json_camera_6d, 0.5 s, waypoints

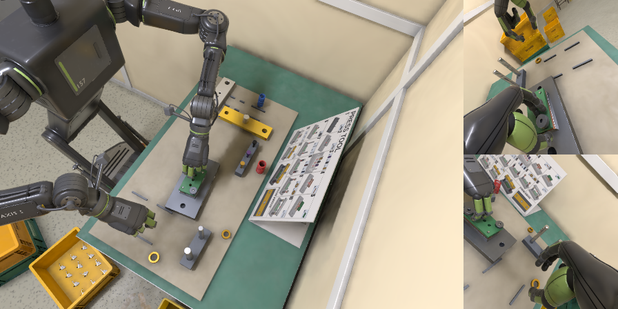R -258 182 798, -7 46 88, 97 22 -4, 37, tips 15 20 125, 24 73 126, 6 72 125, -10 40 66, -21 39 60. L -133 38 972, -6 46 89, 20 -86 46, 37, tips 15 -21 124, 24 -73 126, 6 -73 125, -10 -40 66, -21 -39 60. Base. Camera 972, 7 -46 -88
{"right": {"position": [-0.258, 0.182, 0.798], "rotation": [0.214, -0.858, 0.466, 0.974, 0.223, -0.037], "gripper": 0.037, "thumb": [0.015, 0.020, 0.125], "index": [0.024, 0.073, 0.126], "middle": [0.006, 0.072, 0.125], "ring": [-0.010, 0.040, 0.066], "little": [-0.021, 0.039, 0.060]}, "left": {"position": [-0.133, 0.038, 0.972], "rotation": [-0.978, -0.207, 0.037, 0.200, -0.865, 0.461], "gripper": 0.037, "thumb": [0.015, -0.021, 0.124], "index": [0.024, -0.073, 0.126], "middle": [0.006, -0.073, 0.125], "ring": [-0.010, -0.040, 0.066], "little": [-0.021, -0.039, 0.060]}, "base": [0.000, 0.000, 0.000]}

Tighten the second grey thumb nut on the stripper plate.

{"right": {"position": [-0.258, 0.181, 0.798], "rotation": [0.214, -0.858, 0.467, 0.974, 0.223, -0.037], "gripper": 0.037, "thumb": [0.015, 0.020, 0.125], "index": [0.024, 0.074, 0.126], "middle": [0.006, 0.073, 0.125], "ring": [-0.010, 0.040, 0.066], "little": [-0.021, 0.039, 0.060]}, "left": {"position": [-0.134, 0.039, 0.971], "rotation": [-0.827, 0.472, -0.307, -0.559, -0.754, 0.345], "gripper": 0.037, "thumb": [0.015, -0.021, 0.124], "index": [0.024, -0.073, 0.126], "middle": [0.006, -0.074, 0.125], "ring": [-0.010, -0.040, 0.065], "little": [-0.021, -0.039, 0.060]}, "base": [0.000, 0.000, 0.000]}
